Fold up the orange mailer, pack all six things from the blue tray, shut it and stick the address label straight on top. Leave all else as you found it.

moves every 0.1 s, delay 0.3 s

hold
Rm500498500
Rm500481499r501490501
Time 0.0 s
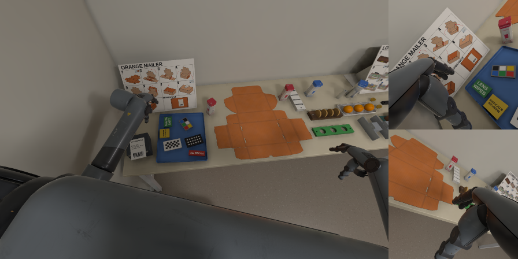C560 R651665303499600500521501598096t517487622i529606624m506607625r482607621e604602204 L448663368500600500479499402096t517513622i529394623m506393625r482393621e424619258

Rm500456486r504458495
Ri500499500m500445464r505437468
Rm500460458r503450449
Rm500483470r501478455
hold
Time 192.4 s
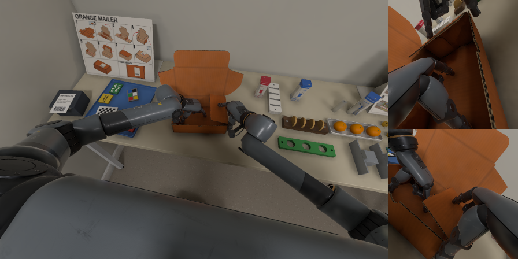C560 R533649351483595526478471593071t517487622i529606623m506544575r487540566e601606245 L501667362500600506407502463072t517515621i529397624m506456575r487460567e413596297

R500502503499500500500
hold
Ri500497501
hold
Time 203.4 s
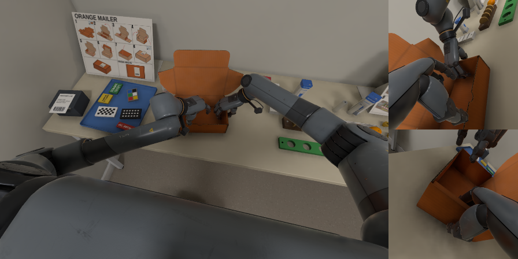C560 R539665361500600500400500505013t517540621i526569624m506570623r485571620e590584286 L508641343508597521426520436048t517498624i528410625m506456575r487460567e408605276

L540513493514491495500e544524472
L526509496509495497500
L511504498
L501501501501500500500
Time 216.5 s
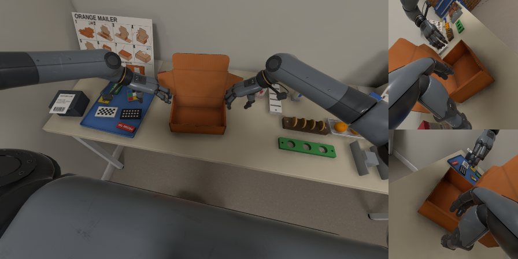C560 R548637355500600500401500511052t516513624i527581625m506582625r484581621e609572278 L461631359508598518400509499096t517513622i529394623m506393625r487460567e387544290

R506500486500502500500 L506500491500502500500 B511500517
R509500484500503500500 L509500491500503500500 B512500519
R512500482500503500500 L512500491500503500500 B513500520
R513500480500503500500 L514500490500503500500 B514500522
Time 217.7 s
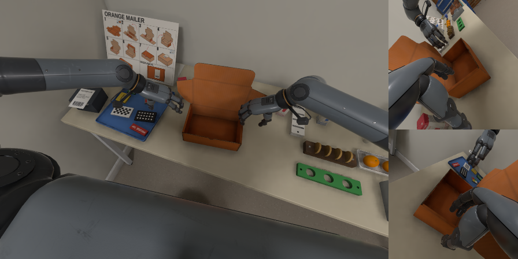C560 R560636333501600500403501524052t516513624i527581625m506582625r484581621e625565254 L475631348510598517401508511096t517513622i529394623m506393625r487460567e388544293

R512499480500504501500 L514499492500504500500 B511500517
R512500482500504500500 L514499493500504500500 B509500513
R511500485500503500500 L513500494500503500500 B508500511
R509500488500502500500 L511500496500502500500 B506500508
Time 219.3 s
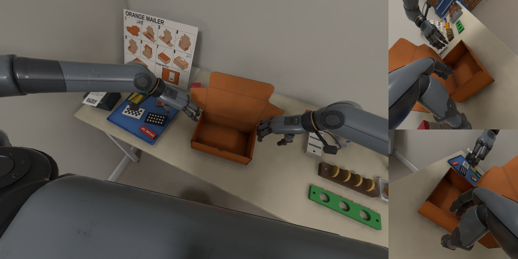C560 R572637316500600500407500536052t516513624i527581625m506582625r484581621e630554235 L489631341513598515403509524096t517513622i529394623m506393625r487460567e393549299

hold
hold
hold
hold
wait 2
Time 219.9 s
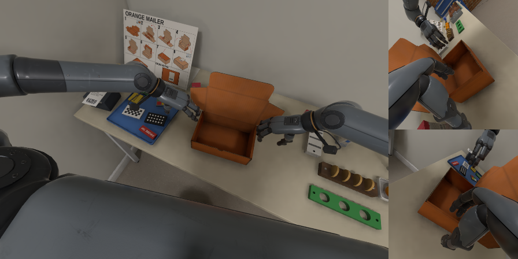C560 R572637316500600500407500536052t516513624i527581625m506582625r484581621e630554236 L489631342513598515403509524096t517513622i529394623m506393625r487460567e393549299

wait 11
L499500500500499500500t500497501m500501500
L495501502499494500500t500488502i499506501m500506500
L491503505498488500500t500489502i499511501m500512500
L488505506498484500500t500492501i499507501m500511500
L486506507498482499500t500497500i500505500m500505500
L485506508498481499500t500497500i500502500
L486507507497481500500t500491501i500505501m500503500r500500498
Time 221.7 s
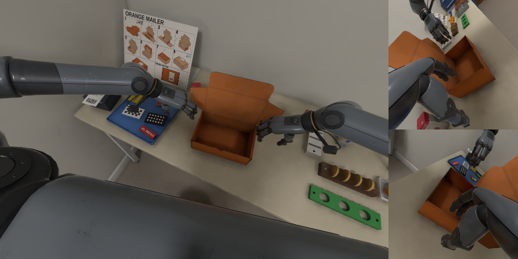C560 R572637316500600500407500536052t516513624i527581625m506582625r484581621e630554236 L486632343510598514401509509082t517502624i528404625m506404624r487460567e391547297

L486507507497482500500t500499500i500501500m500501500r500499500
L486507508498481500500t500503500r500500501
L486506508498481500500r500500501
L486507507498481499500
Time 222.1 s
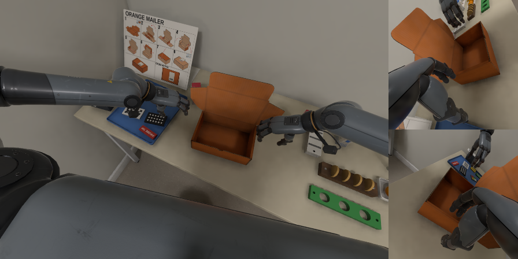C560 R572637316500600500407500536052t516513624i527581625m506582625r484581621e630554236 L480635346507599513402509481072t517496624i528407625m506407625r487460566e388547293

L485507508498481499500
L485507508498481500500
L486507509498481500500
L486507509498481500500
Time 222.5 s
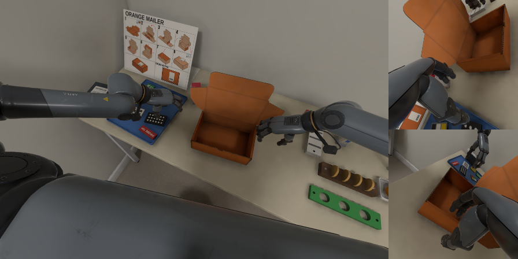C560 R572637316500600500407500536052t516513624i527581625m506582625r484581621e630554236 L473638350504599511412509454078t517501624i528407625m506406625r487460567e385552287

L486507508498481499500
L486507507497481499500
L485507508497481500500
L486506508498482500500
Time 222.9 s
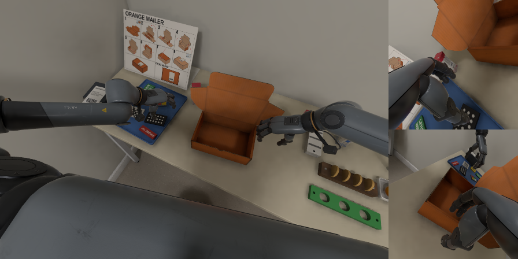C560 R572637316500600500407500536052t516513624i527581625m506582625r484581621e630554236 L467641353502600508428507431078t517501624i528407625m506406625r487460567e384558283

L486507508498482500500
L486507508498481500500
L486507508498481500500
L486509507497482500500
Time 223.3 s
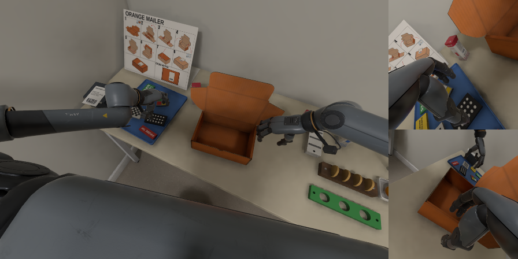C560 R572637316500600500407500536052t516513624i527581625m506582625r484581621e630554236 L461644356501600504450504414078t517501624i528407625m506406625r487460567e383562281

L490520505498487500500e504515501
L494528504499492500500
L497521502500496500500
hold
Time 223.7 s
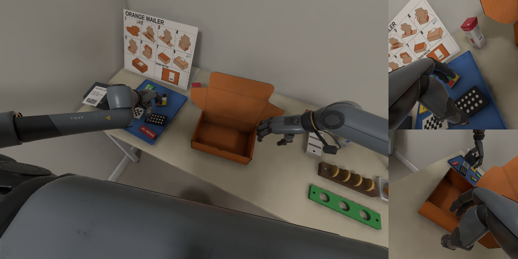C560 R572637316500600500407500536052t516513624i527581625m506582625r484581621e630554236 L455649359500600501473501404078t517501624i528407625m506406625r487460567e384568280

L500501499
hold
L500502500
L499514501500499500500
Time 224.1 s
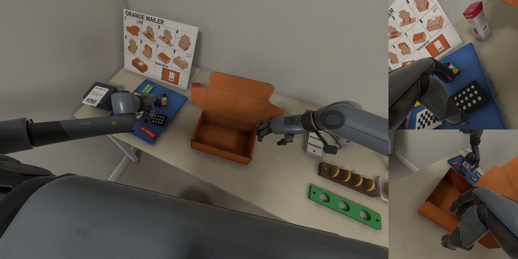C560 R572637316500600500407500536052t516513624i527581625m506582625r484581621e630554235 L454655360500600501476501403078t517501624i528407625m506406625r487460567e386572280

L498526500500498500500
L498527499
L499520500
L499511500
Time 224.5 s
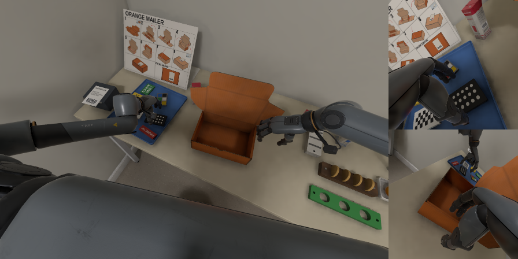C560 R572637316500600500407500536052t516513624i527581625m506582625r484581621e630554236 L454660360500600501478501403078t517501624i528407625m506406625r487460567e387576280

hold
Lt500498500i500501500m500501500
Lt500494500i500503500m500503500r500500498
Lt500492501i500504500m500505500r500500497
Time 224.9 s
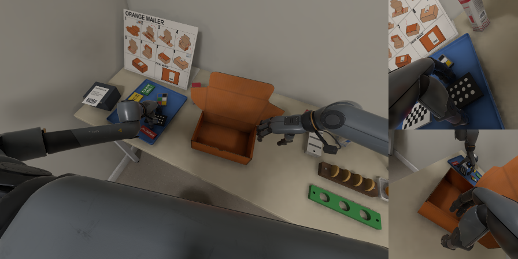C560 R572637316500600500407500536052t516513624i527581625m506582625r484581621e630554236 L454665360500600501478501403078t517501624i528407625m506406624r487460567e388580280

Lr500500497
Li500503500m500504500r500500497
Lt501494500r500500497
Li500501500r500500497
Lm500501500r500500497
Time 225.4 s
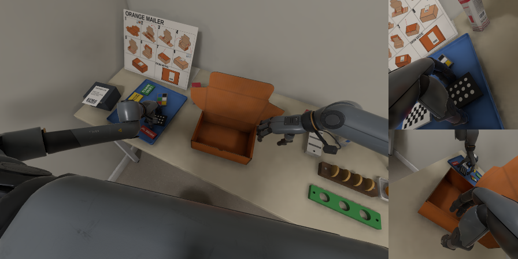C560 R572637316500600500407500536052t516513624i527581625m506582625r484581621e630554236 L454665360500600500478501403072t516499624i527410625m506410624r487460564e388580280

Lt501494500i500501500m500502500r500499498
Lt501493500i500502500m500503500
L499502500t500492500i500503500m500504500r500499498
L499501500t500491500i500504500m500504500r500499498
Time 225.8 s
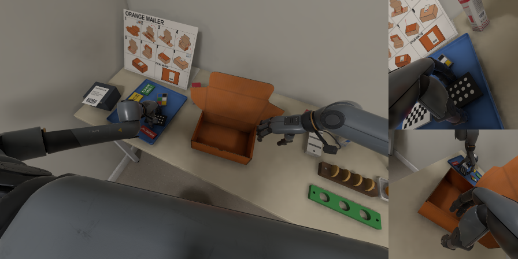C560 R572637316500600500407500536052t516513624i527581625m506582625r484581621e630554236 L454665360500600500478500403069t517497624i527412625m506412624r487459560e388580280

Lt500491500i500504500m500504500
L500501501t501492500i500504500m500504500r500499499
Lt501492500i500504500m500504500
Lt501492500i500504500m500504500
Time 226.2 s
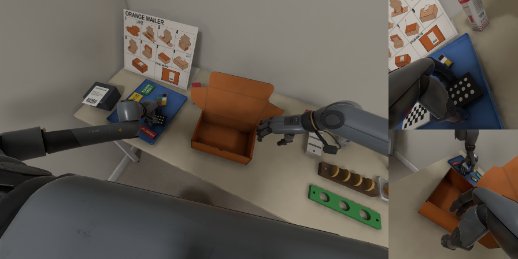C560 R572637316500600500407500536052t516513624i527581625m506582625r484581621e630554236 L454665360500600500478500403060t517492624i527416625m506416624r487458558e388579280

Lt501491500m500504500
hold
Li500503500
Lm500504499
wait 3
L499499500
L499496500
L500494500
L500492500
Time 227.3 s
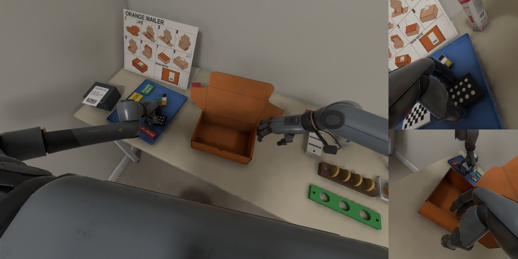C560 R572637316500600500407500536052t516513624i527581625m506582625r484581621e630554236 L454665360500600500478500403056t517491624i527418625m506418624r486457557e388579279

L500486499
L500481500
L500486500
hold
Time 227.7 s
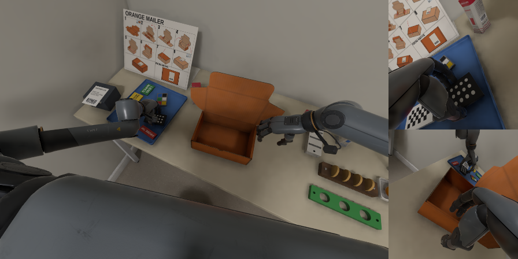C560 R572637316500600500407500536052t516513624i527581625m506582625r484581621e630554236 L454661359500600501478501402056t517490624i527418625m506418624r486457557e387577279

hold
hold
L500479500
L502460499500501500500e492469504
L510461496500505500500
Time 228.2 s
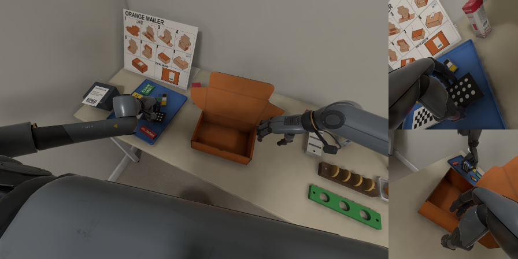C560 R572637316500600500407500536052t516513624i527581625m506582625r484581621e630554235 L454658359500600501478501402056t517490624i527418625m506418624r486457557e386575279

L519474492500510500500
L527486489500515501500
L533494488500518501500t499491499
L536498486500519500500
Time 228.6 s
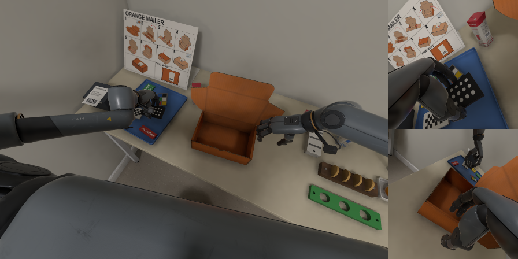C560 R572637316500600500407500536052t516513624i527581625m506582625r484581621e630554236 L457645359500600501473501404056t517490624i527418625m506418624r486457557e384565281

L535498486501520500500
L535498486501519500500
L535498486501519500500
L535498486500519500500t501492500i500504500
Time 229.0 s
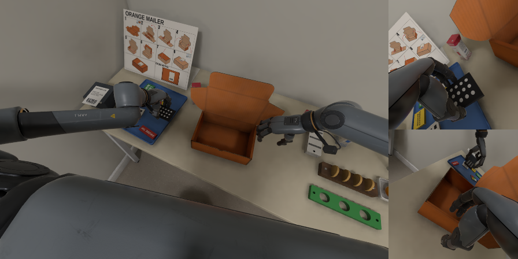C560 R572637316500600500407500536052t516513624i527581625m506582625r484581621e630554235 L470643353500600501449501414056t516490623i527418625m506418624r486457557e386567285

L535498486500519500500
L536498486500519499500
L535498486501519499500e515501520
L535498486501519500500e516500521
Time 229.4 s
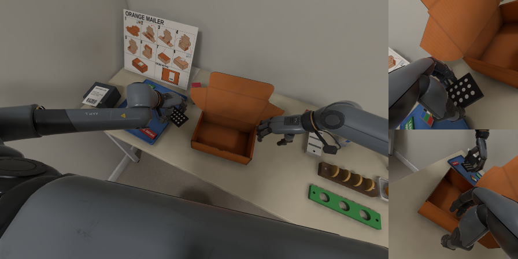C560 R572637316500600500407500536052t516513624i527581625m506582625r484581621e630554236 L486642347500600503427502432056t516490623i527418625m506418624r486457557e391570291

L535498486501520500500
L535498486500519500500
L535497486500519500500
L535497486500519500500
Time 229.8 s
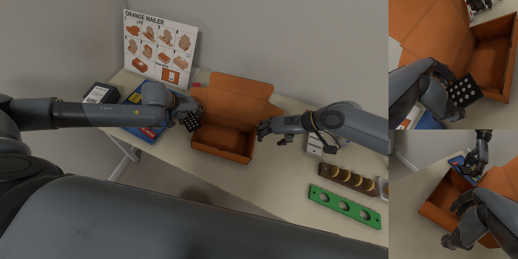C560 R572637316500600500407500536052t516513624i527581625m506582625r484581621e630554236 L501641341501600504410502456056t516490624i527418625m506418624r486457557e398571300

L535498486501519500500
L535498486501519500500
L535498486501519500500t502492500
L535498486500519500500
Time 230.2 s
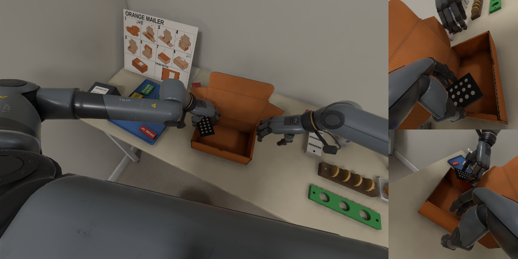C560 R572637316500600500407500536052t516513624i527581625m506582625r484581621e630554236 L516640335502600504401502483056t516490624i527418625m506418624r486457557e409571310

L535498486500519500500
L534499486501519500500
L530504487501517500500
L519523492499510500500
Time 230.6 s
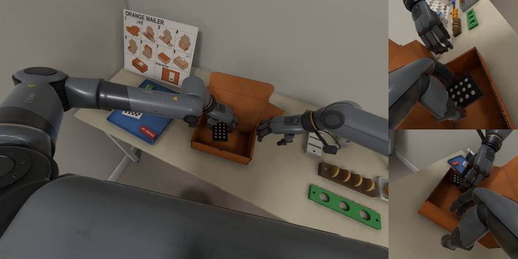C560 R572637316500600500407500536052t516513624i527581625m506582625r484581621e630554236 L531640329503600504401502512056t517490624i527418625m506418624r486457557e423570318

L507542498498503500500e517517498
L500548500498500500500
L498543501498500500500
L499534500
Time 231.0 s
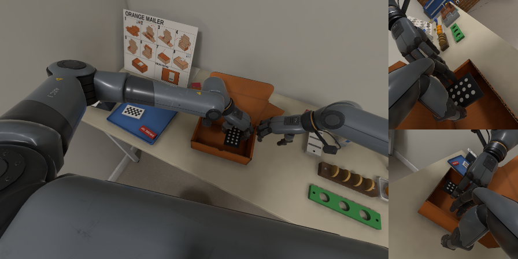C560 R572637316500600500407500536052t516513624i527581625m506581625r484581621e630554236 L542647325503600503405502532056t517490624i527418625m506418624r486457557e435574320

L500523500
L500511500
hold
hold
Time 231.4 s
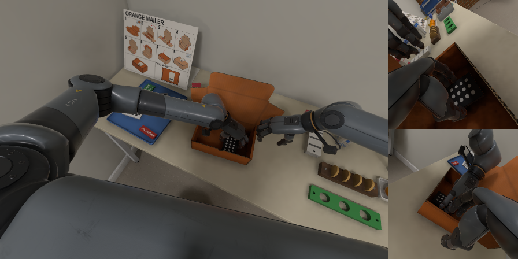C560 R572637316500600500407500536052t516513624i527581625m506582625r484581621e630554235 L542663325503600501405502532056t517490624i527418625m506418624r486457557e439581318

L499500500
Lt499492500
hold
hold
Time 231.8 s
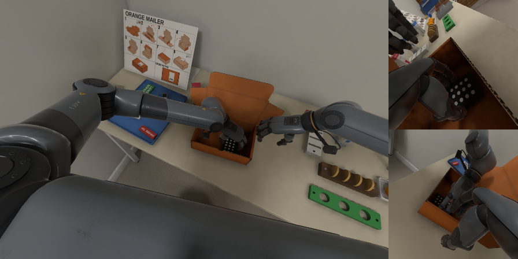C560 R572637316500600500407500536052t516513624i527581625m506582625r484581621e630554236 L542665325503600501405502532056t517490624i527418625m506418624r486457557e439582318

hold
Lt500496500i500502500m500502500
Lt501500500i500501500m500501500
Lt500501500i500499500m500499500
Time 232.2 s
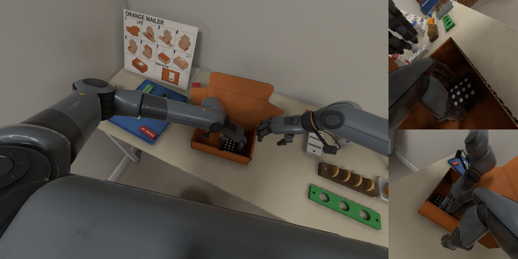C560 R572637316500600500407500536052t516513624i527581625m506582625r484581621e630554236 L542665325503600501405502531056t516490624i527418625m506418624r486457557e439582318

L500501500t500502500i500498500m500498500
Lt500502500i500497500m500497500
Lt500503500i500497500m500497500
Lt500509500i501491500m500491500r500501503
Lt501512499i501491499m500491500r500502506
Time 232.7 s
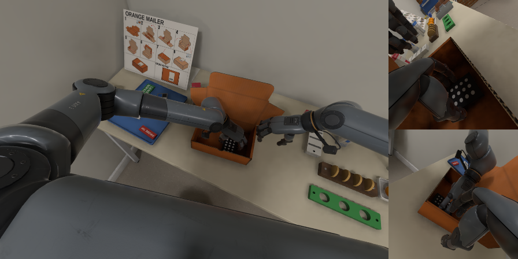C560 R572637316500600500407500536052t516513624i527581625m506582625r484581621e630554236 L542665325503600501405502531060t516492624i527416625m506416624r486457557e439582318

Lt501511499r500502507
Lt501505499i500498500r500501505
Lt500499500r500501504
Lt500496500
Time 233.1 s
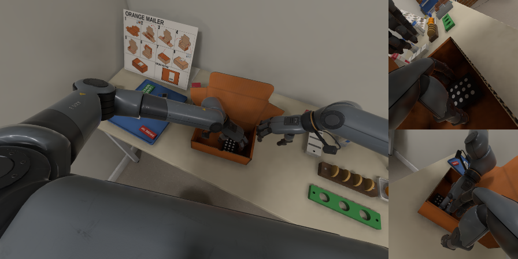C560 R572637316500600500407500536052t516513624i527581625m506581625r484581621e630554236 L542666325503600501405502531080t517503623i528407624m506407624r487459563e439582318

L500488500
L499466500502500500500
L499451500
L500447499502500499500
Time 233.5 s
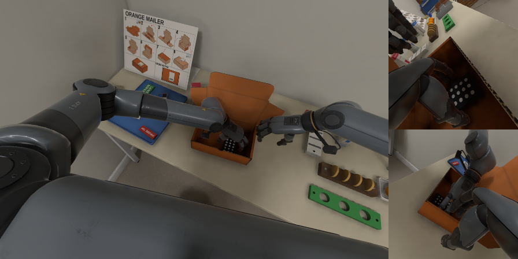C560 R572637316500600500407500536052t516513624i527581625m506582625r484581621e630554236 L542664325503600501405502531078t517501623i528406625m506406624r487460566e438581318

L491458502501496499500e482477504
L474477509500490500500e470483497
L461493516499485500500
L454501518499482500500
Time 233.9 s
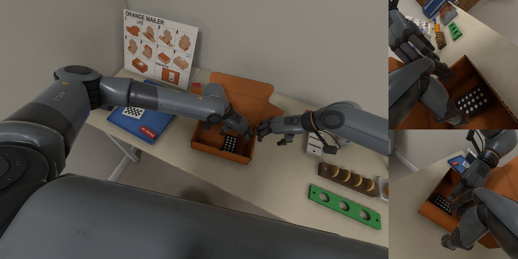C560 R572637316500600500407500536052t516513624i527581625m506582625r484581621e630554236 L540644326504600504404502529078t517500623i528406625m506406624r487460566e431572320

L452503518499481500500
L453504517499482500500
L454503518499482500500
L454503519499481500500
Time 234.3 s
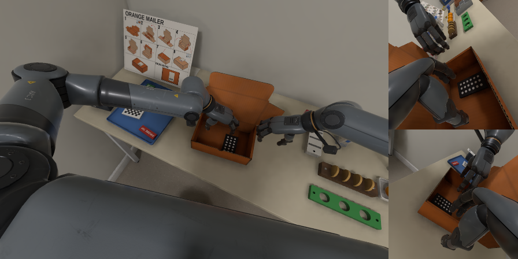C560 R572637316500600500407500536052t516513624i527581625m506582625r484581621e630554235 L522642333503600504400503505078t517500623i528406625m506406624r487460566e414569313

L453503519499481500500
L453503518499482500500
L453503518500482501500
L453503518500481501500
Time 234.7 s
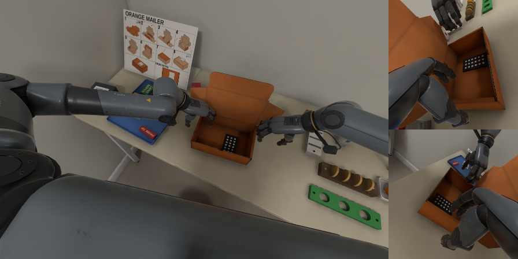C560 R572637316500600500407500536052t516513624i527581625m506582625r484581621e630554236 L502643341502600503403503477078t517500623i528406625m506406624r487460566e399566303

L454503518499481500500
L453503518499481500500
L453503518500482500500
L452503518500482500500
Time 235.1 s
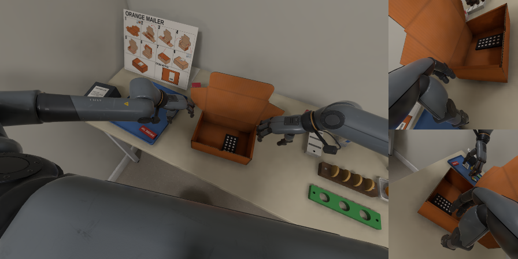C560 R572637316500600500407500536052t516513624i527581625m506581625r484581621e630554236 L482644348501600503413502451078t517500623i528406625m506406624r487460566e390562293

L452503519499481500500
L453503519499481500500
L454503518499481500500
L454503518500482500500e495493490
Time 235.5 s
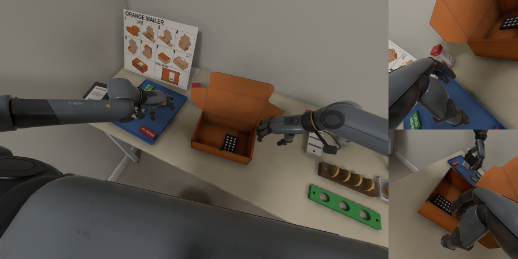C560 R572637316500600500407500536052t516513624i527581625m506582625r484581621e630554236 L461645356501600502430502429078t517500623i528406625m506406624r487460566e384557285

L454503518500482500500e496492492
L453503518499481500500
L459510516499484500500
L472523511500489501500
